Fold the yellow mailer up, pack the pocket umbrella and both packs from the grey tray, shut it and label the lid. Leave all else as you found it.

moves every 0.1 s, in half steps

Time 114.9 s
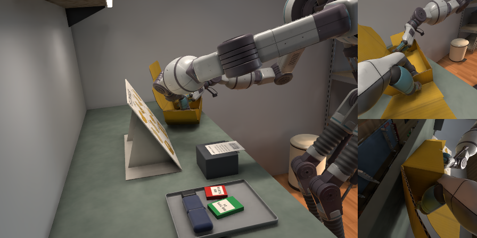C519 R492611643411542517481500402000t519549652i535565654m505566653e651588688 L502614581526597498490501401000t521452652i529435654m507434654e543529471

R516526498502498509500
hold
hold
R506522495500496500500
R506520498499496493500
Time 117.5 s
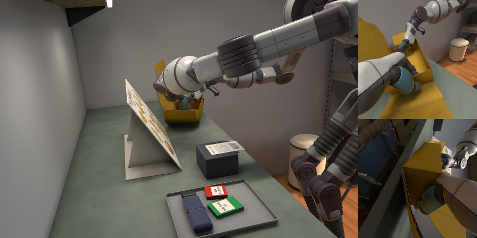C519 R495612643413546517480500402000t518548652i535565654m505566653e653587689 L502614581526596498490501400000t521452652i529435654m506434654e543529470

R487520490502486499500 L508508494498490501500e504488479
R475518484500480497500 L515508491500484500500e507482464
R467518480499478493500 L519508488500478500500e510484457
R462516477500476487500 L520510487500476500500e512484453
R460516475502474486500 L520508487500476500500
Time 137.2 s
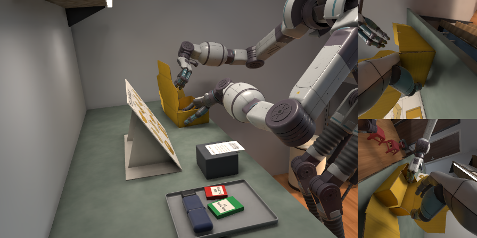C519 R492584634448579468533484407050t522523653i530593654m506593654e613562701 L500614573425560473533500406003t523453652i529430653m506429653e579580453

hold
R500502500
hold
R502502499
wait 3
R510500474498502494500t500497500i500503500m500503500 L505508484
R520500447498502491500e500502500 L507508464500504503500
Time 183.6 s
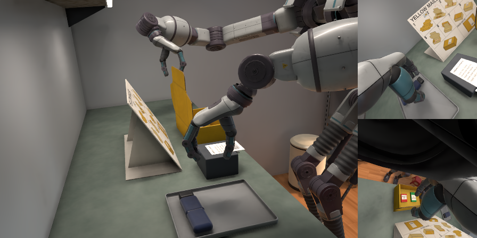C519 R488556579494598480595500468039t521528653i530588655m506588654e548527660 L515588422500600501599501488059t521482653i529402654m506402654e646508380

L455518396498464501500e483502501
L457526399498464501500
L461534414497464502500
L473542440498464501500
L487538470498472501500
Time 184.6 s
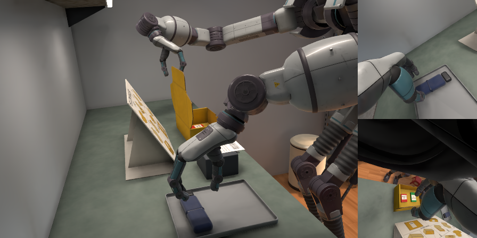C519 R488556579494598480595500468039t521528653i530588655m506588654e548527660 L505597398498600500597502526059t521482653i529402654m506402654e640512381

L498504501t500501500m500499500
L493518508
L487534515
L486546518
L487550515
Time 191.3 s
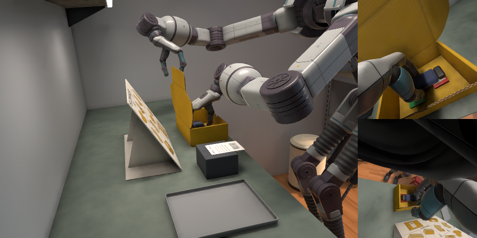C519 R488556579494598480595500468039t521528653i530588655m506588654e548527660 L516613544499600500597501524046t521475653i530409654m506408654e569555437

Li500499500m500499500
Lt500499500i500499500m500499500
Lt500502500i500497500m500497500
Lt500504500i500496500m500496500
hold
Li500499500m500499500
Lm500501500
Lt501500500
hold
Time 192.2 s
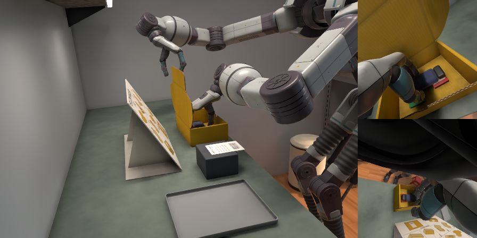C519 R488556579494598480595500468039t521528653i530588655m506588654e548527660 L516613544500600500597500524055t521480653i530404654m506404654e569555437

hold
L500476500t500499500
L502450499
L507420502e482468496
L517414502499502498500t500499500i500501500m500501500e481462495
L519426498498516501500t500495500i500505500m500505500e491460482
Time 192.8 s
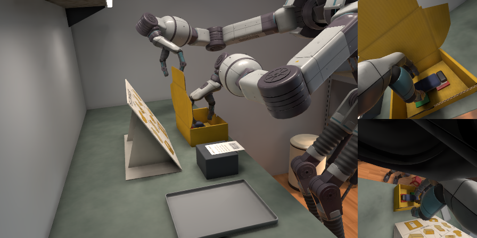C519 R488556579494598480595500468039t521528653i530588655m506588654e548527660 L517602544499600500597500524054t522479653i530405654m506404654e567550436

L518448491498530501500e508460461
L519464485497538502500t500496500i500505500m500505500e519462450
L518464484498540504500t500496500i500504500m500504500e524460446
L517464482498542504500t500493499i500504499m500502500
L515466481498540501500t499500500i500501500
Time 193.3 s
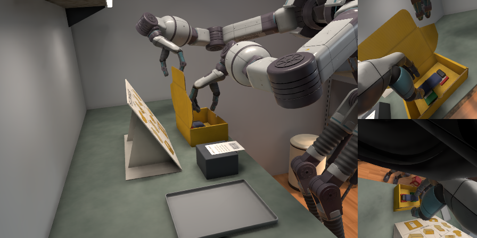C519 R488556579494598480595500468039t521528653i530588655m506588654e548527660 L522589541496600498600503493040t522472653i530412654m506412654e571540425

L512464480500540503500t499500500
L514466479500540503500t501491498i500506499m500504499
L510466474498540504500t500500501i500500501m500500501e538456445
L509466473498540504500t500502501i500498501m500500501e540452447
L508468474500542503500
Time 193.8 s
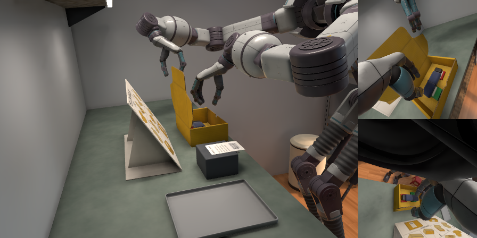C519 R488556579494598480595500468039t521528653i530588655m506588654e548527660 L524580535492600498591506459037t521470653i530413655m506412655e579530412

L506470472498542501500t500502500i500499500
L505470471498540501500
L504470469500540503500
L503472468500540503500
L501472466500540503500
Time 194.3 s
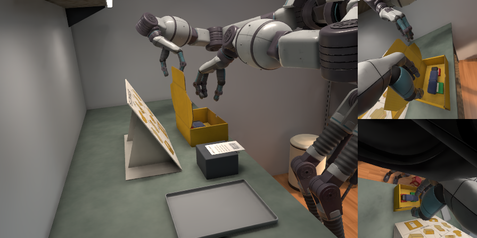C519 R488556579494598480595500468039t521528653i530588655m506588654e548527660 L526573528489599499571507430039t521472653i530412655m506412655e590520401

L499474466500540503500e536460472
L499474466498540504500
L497474464497540502500
L496476465498540501500
L494474466498540501500
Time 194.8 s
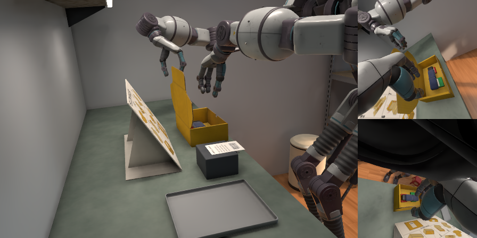C519 R488556579494598480595500468039t521528653i530588655m506588654e548527660 L526566520486599502542508410039t521472653i530412655m506412655e598512395

L494476466498540501500
L491476466497540502500
L490476465497542502500
L487476467497542502500
L484478467497540502500
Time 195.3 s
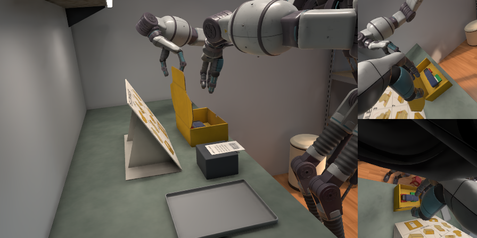C519 R488556579494598480595500468039t521528653i530588655m506588654e548527660 L524560512484599505508507401039t521472653i530412655m506412655e600511394

L478480469497540502500e483494508
L472482471497540502500
L467486477497540502500
L462492481497540502500
L459498486497540502500
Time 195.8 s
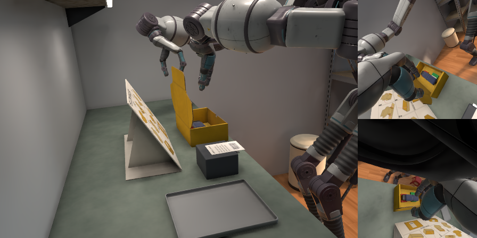C519 R488556579494598480595500468039t521528653i530588655m506588654e548527660 L517555505483598510473505404039t521472653i530412655m506412655e594511397

L457502490496540501500
L458508495494540502500e442504543
L460508501495540504500e443502544
L467510503495540504500e446498542
L475510504497538502500
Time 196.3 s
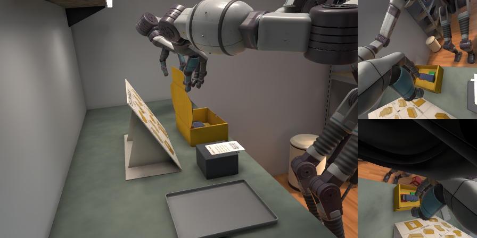C519 R488556579494598480595500468039t521528653i530588655m506588654e548527660 L507557504484598513442502419040t521472653i530412655m506412655e581512407

L486506501497524502500
L493500501498510501500
hold
hold
hold
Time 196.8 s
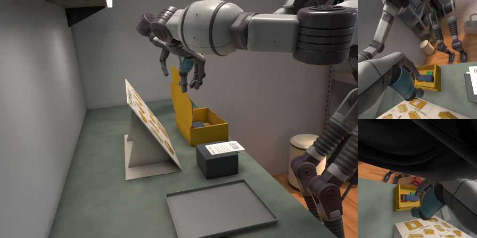C519 R488556579494598480595500468039t521528653i530588655m506588654e548527660 L505557504485598514433500426040t521472653i530412655m506412655e577513410

R498500501
R495500504 L495500504 B499500501
R495500506500502500500 L492500506 B497500503
R492500509 L489500509500502500500 B495499504
R491500512500502500500 L486500511 B493499505
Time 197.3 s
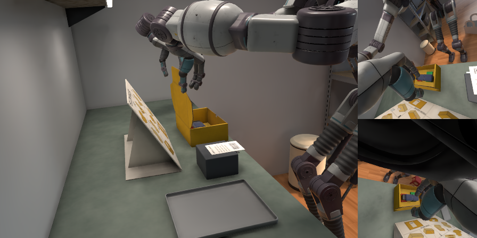C519 R488557579494598480595499468039t521528653i530588655m506588654e548527660 L505557504485598514433500426040t521472653i530412655m506412655e578513411

R487498515500502500500 L480500513498504501500 B491499506
R485500519500504500500 L474500515 B490500508
R482498519 L471500518500504500500 B489499509
R479500522500504500500 L469500519500504500500 B488499510
R477500523501504502500 L467500523500504500500 B486499511
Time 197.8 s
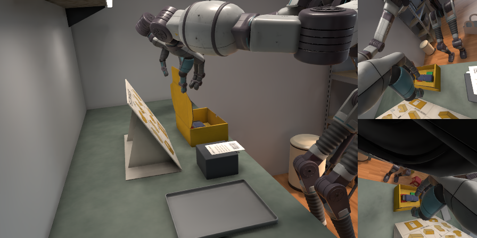C519 R488556579494598480595499468039t521528653i530588655m506588654e550526657 L505557505485598514433500426040t521472653i530412655m506412655e580513415

R476500528501506502500 L464498525500504500500e467496536 B485499512
R476498528500506500500 L462498527500504500500e464492538 B484499512
R473498531500506500500 L460498526498504501500e463494541 B484498513
R472504532500506500500 L456504529498506501500e462496542 B483498513
R469500532500506503500 L454500528501506502500 B483498514
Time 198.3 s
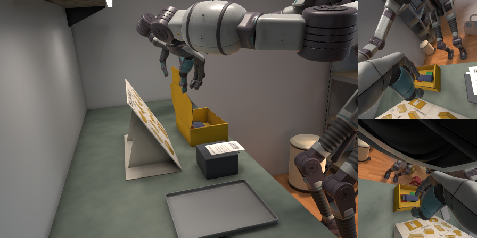C519 R488556579494598480595499468039t521528653i530588655m506588654e553524653 L505557505485598514433500426040t521472653i530412655m506412655e585512422

R470502533501506502500 L455500530500506500500 B482499514
R472496532501506502500 L456498529498504501500 B482499514
R473496531 L456498529498506501500 B482499514
R473500531500506500500e498484501 L458500528 B482498514
R471500530500506500500 L456500529501506502500 B483498514
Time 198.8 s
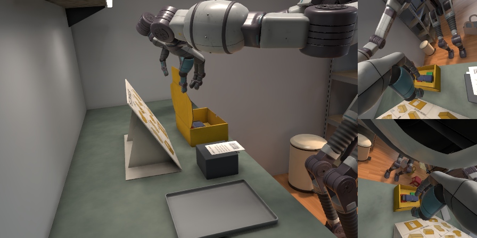C519 R488556579494598480595499468039t521528653i530588655m506588654e557522648 L505557505485598514433500426040t521472653i530412655m506412655e590512431

R472502532501506502500 L458502528 B484498513
R474500528501504502500 L460502526498504501500 B485499512
R476500524501504502500 L462500522498504501500 B485499512
R477498523500504500500 L466500521498506501500 B486499511
R480500523500504500500 L469500519e475488540 B487499510
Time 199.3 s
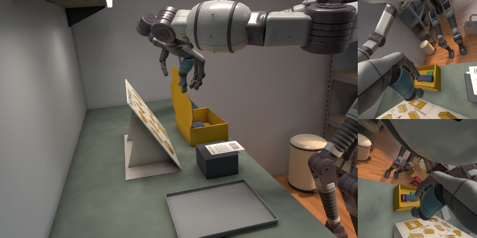C519 R488556579494598480595499468039t521528653i530588655m506588654e560520643 L505557504485598514433500426040t521472653i530412655m506412655e594511441

R482500522500504500500 L472500519498504501500 B489499509
R483502518501504502500 L474500515 B490499508
R485500514 L478502514500502500500 B492499507
R487500510501502502500 L483500511 B493500505
R491500507500502500500 L488500507500502500500 B495500504
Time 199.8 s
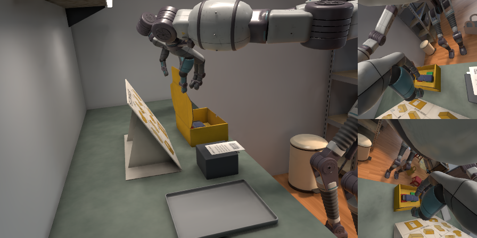C519 R488556579494598480595500468039t521528653i530588655m506588654e562518640 L505557505485598514433500426040t521472653i530412655m506412655e597509448

R495500504 L492502503 B496500503
R498500504
L498500501
L498500501
hold
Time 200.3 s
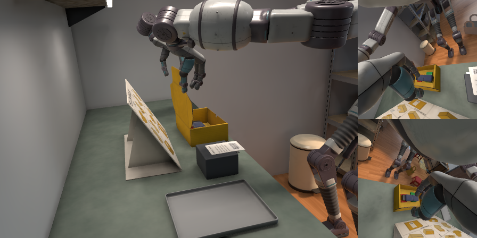C519 R488556579494598480595500468039t521528653i530588655m506588654e562518640 L506557504485598514433500426040t521472653i530412655m506412655e597509450

hold
hold
R501518502500504497500 L498516507502500496500
R500536503502506493500e502502499 L493534513502500493500t500499500i500501500m500501500
R498552504502506493500t500503500i500497500m500499500e500498503 L493550513
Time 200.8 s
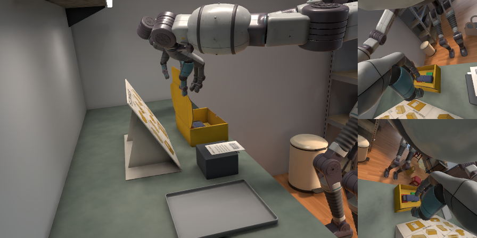C519 R489561579496598481594497466039t521528653i530588655m506588654e562519640 L505562506488598515433503426039t521472653i530413655m506413655e596511452

R495548504t500501500i500499500e503494508 L496548508500500497500
R501548502500502500500e505508509 L503548500
R504540499498506501500t500501500i500498500m500499500e504514512 L504542499500494500500t500498500i500503500m500503500
R504528499501518502500t500504500i500495500m500495500 L504528499498482501500t500495500i500506500m500506500
R504512502501532502500i500495500 L504510502498468501500t500495500i500506500
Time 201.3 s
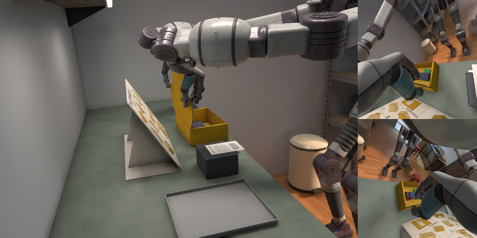C519 R489571580495598482592497460033t522531653i530584655m506585654e563521642 L505572506488598514437503423033t521469653i530416655m506416655e597517452

R508500501501538502500t500504500i500495500m500495500 L506498505498462501500t500495500i500507500m500506500
R516498501500540500500t500500501i500495500m500495500 L513498507500460500500t500496500i500506500m500506500e535506440
R520498497498540501500t500498500i500495500m500495500 L516498511501460502500t500496500i500507500m500501500e536500439
R522500496498540501500i500494500m500495500 L518498514500458503500t500501500i500507500m500499499e539502439
R524498492500540503500i500494500m500495500 L518498519500460503500i500507500e538504448
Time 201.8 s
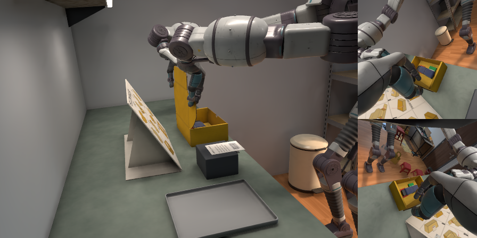C519 R492571579488598487571499429026t520529653i530575655m506577655e570524657 L508572509483598506470500405024t521467654i530427655m506420655e606518438

R524500489500540503500i500494500m500501500 L518498524501460502500i500507499e534502453
R525500486497540502500i500494500 L514496525501460502500i500507499
R522500483497540502500i500494500 L512498526500460503500t502483496i500508497m500504499
R521498478497540502500i500494500 L509498531501460504500t504471492i499513494m500508497
R519500475497540502500t502516497i499493497m500495498e526498540 L506498531502460503500t505461487i499517491m500511496
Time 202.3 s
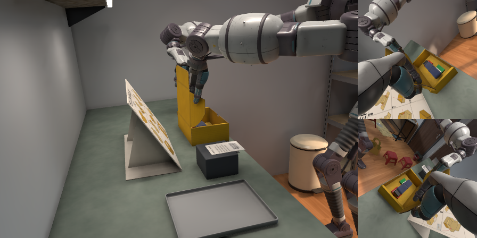C519 R498571575482598493542501409024t520527654i530566655m506578654e577526670 L511571515480598498504499400004t521457651i529441651m506425653e612517429

R515502473497540502500t504529493i499486493m500491497 L501500530502460503500
R509500475497540502500t505538488i499482490m500489496 L495496526502460503500i499515493m500506498e506474488
R504500476498540501500i500488493m500493497 L494500525501462502500t503473489i499517492m500504499
R501498479498536501500t503527490i500486494m500494498 L492498522501464502500i498518492m500504499
R499496483498522501500t503527490 L495498516501476502500t502471488i497518492m500503500
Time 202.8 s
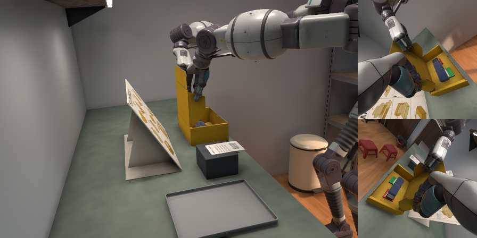C519 R499571571480598499510501400000t522542651i529558651m507564650e581526677 L510571519481598492537500407000t521456652i529440652m506434650e614511426

R500498490497510500500t503528490i498483493 Li499519491m500501501
Rt504530489i500481492m500498501 Lt504470488m500499501
R500498497498500501500t504531488i500480491
hold
hold
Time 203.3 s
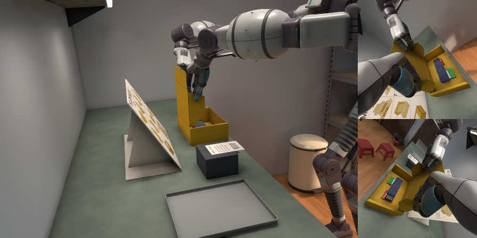C519 R499571570480598498508500400000t521541652i529557653m507563651e582526677 L510571520481598492539501408000t521456652i528440653m507435650e614511426

hold
R518508494498506514500 L512506516495502514500
R538514491495510529500e545500554 L528512526492504529500
R554520494492508539500e558502569 L544518527491504537500
R552524498491502540500t505533487i500481490m499503502e560504565 L544522521492504539500
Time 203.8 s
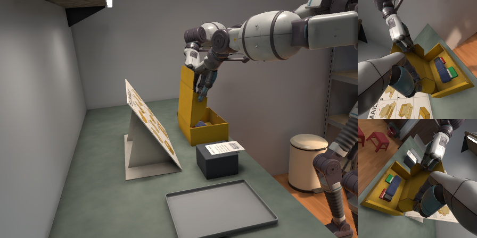C519 R505572570461592497502497400000t521540652i529557653m507559650e589526686 L515573523463592488537503407000t522457652i528440653m507436650e618510422

R546528500492500539500 L542528515492502539500i500520490m500497502
R543532500492498539500 L539530515492502539500
R541536501491498537500 L539534515491502537500
R538538501491498537500 L538538513491502537500
R534542501494500538500 L534540511492500539500t502468487
